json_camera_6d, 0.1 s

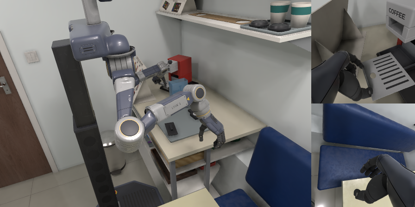R 225 158 939, -16 85 50, 96 26 -14, 44, tips 15 17 124, 21 76 126, 4 77 125, -12 77 122, -27 79 109. L 52 -155 1737, 36 67 65, 67 31 -68, 35, tips 15 -13 124, 15 -82 126, 6 -45 62, -11 -43 56, -22 -41 51. Base. Camera 827, -9 -87 -48
{"right": {"position": [0.225, 0.158, 0.939], "rotation": [0.251, -0.460, 0.852, 0.955, 0.259, -0.141], "gripper": 0.044, "thumb": [0.015, 0.017, 0.124], "index": [0.021, 0.076, 0.126], "middle": [0.004, 0.077, 0.125], "ring": [-0.012, 0.077, 0.122], "little": [-0.027, 0.079, 0.109]}, "left": {"position": [0.052, -0.155, 1.737], "rotation": [0.652, -0.681, 0.333, 0.667, 0.306, -0.680], "gripper": 0.035, "thumb": [0.015, -0.013, 0.124], "index": [0.015, -0.082, 0.126], "middle": [0.006, -0.045, 0.062], "ring": [-0.011, -0.043, 0.056], "little": [-0.022, -0.041, 0.051]}, "base": [0.000, 0.000, 0.000]}

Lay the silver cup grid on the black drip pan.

{"right": {"position": [0.225, 0.158, 0.939], "rotation": [0.251, -0.460, 0.852, 0.955, 0.260, -0.141], "gripper": 0.045, "thumb": [0.015, 0.017, 0.124], "index": [0.021, 0.077, 0.126], "middle": [0.004, 0.077, 0.125], "ring": [-0.012, 0.077, 0.122], "little": [-0.027, 0.079, 0.109]}, "left": {"position": [0.062, -0.164, 1.787], "rotation": [0.639, -0.700, 0.319, 0.670, 0.303, -0.678], "gripper": 0.020, "thumb": [0.017, -0.034, 0.121], "index": [0.017, -0.062, 0.123], "middle": [0.006, -0.045, 0.062], "ring": [-0.010, -0.043, 0.056], "little": [-0.021, -0.041, 0.051]}, "base": [0.000, 0.000, 0.000]}
